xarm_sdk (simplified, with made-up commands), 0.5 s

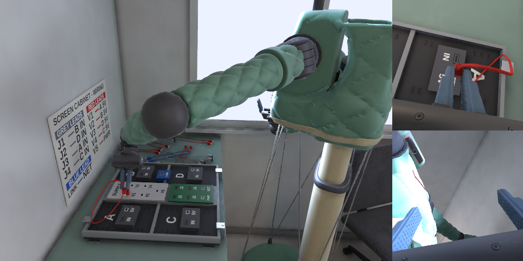R 245 -188 1178, 20 47 86, 98 -15 -14, 110. L 563 613 1014, -29 59 -75, 90 43 -1, 11. Base. Camera -108 1272 1664, 44 -80 -41, -88 -48 1
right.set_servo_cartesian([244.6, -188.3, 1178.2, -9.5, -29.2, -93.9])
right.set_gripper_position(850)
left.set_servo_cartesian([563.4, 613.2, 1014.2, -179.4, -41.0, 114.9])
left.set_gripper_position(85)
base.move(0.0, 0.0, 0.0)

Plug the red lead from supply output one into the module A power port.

right.set_servo_cartesian([244.4, -187.8, 1178.2, -9.5, -29.2, -93.9])
left.set_servo_cartesian([564.0, 612.2, 956.4, -180.0, -40.9, 116.0])
left.set_gripper_position(0)
